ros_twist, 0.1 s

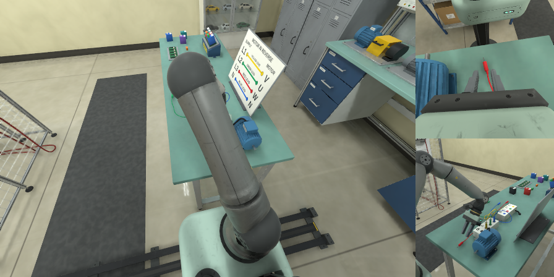R 402 -17 63, -64 4 -77, 7 100 0, 28. Camera 4 134 652, 58 -13 -80, -22 -98 0

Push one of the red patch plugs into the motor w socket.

twist: {linear: {x: -0.103, y: 0.018, z: -0.119}, angular: {x: -0.01, y: 0.00, z: 0.58}}
gripper: {position: 0.028}
